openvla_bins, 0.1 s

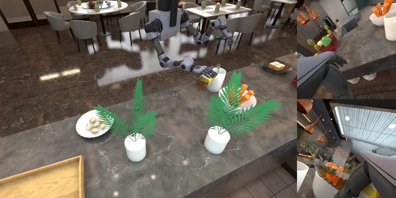R 480 -172 1209, 68 73 3, 27 -21 -94, 84, tips 16 -3 125, 26 103 125, 5 89 126, -15 92 122, -38 94 107. L 771 -559 1580, 2 75 66, -66 -49 57, 96, tips 15 12 123, 26 -105 124, 5 -106 125, -16 -106 122, -40 -102 103. Base. Camera 883, -2 -75 -66

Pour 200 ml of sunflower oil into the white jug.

128 128 128 127 127 129 183 128 128 128 128 128 128 128 128 128 128 127 128 127 129 128 128 128 128 128 128 128 255 128 128 128 128 128 128 128 128 128 128 128 128 128 128 128 128 128 128
